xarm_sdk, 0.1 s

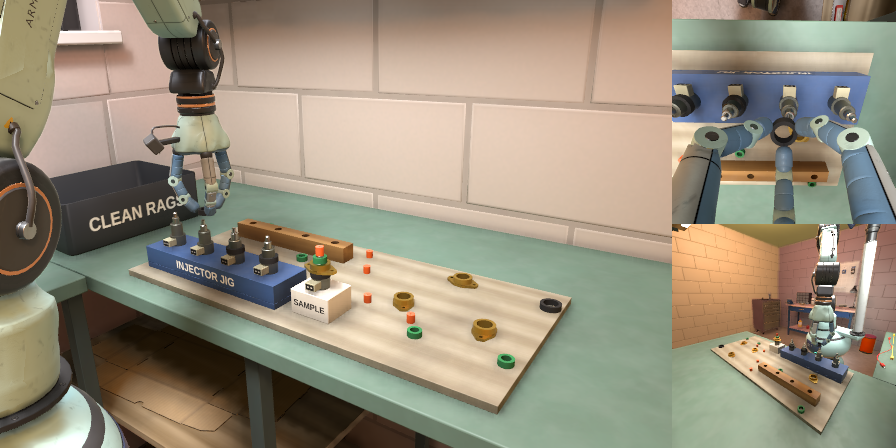R 313 267 137, 0 0 -100, 22 98 0, 27, tips 0 -21 147, 18 11 147, -19 11 146. Base. Camera -40 -561 398, 57 76 -33, 79 -61 -2
arm.set_servo_cartesian([313.1, 266.5, 137.0, -179.8, 0.0, 167.5])
arm.set_gripper_position(159)
arm.move_thumb(0.0, -21.3, 146.8)
arm.move_index(17.9, 10.7, 146.9)
arm.move_middle(-18.7, 10.9, 146.3)
base.move(0.0, 0.0, 0.0)

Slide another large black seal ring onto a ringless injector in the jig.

arm.set_servo_cartesian([307.0, 271.8, 136.2, -179.9, -0.3, 167.5])
arm.set_gripper_position(149)
arm.move_thumb(0.0, -21.0, 146.3)
arm.move_index(16.7, 9.5, 146.1)
arm.move_middle(-18.2, 10.7, 146.1)
base.move(-0.1, 0.0, 0.0)
